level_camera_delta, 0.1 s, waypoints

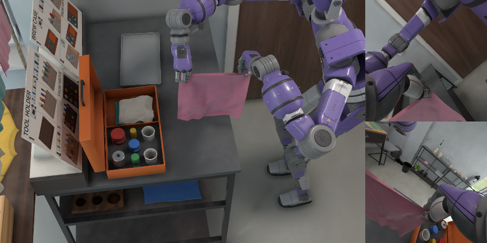R -13 1424 1218, -4 100 -4, 12 -4 -99, 0, tips 14 42 124, 20 50 125, 4 49 126, -12 47 122. L 218 1423 1247, -21 97 15, 9 17 -98, 0, tips 15 -41 125, 18 -52 126, 4 -50 125, -12 -47 121. Base. Camera 2507, -1 81 58, 100 2 0

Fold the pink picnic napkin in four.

R509525498501499496500t503521491i499488494m501493496r500500500 L511526499501500490500t503477490i501515494m500504497r500499501 B500500500
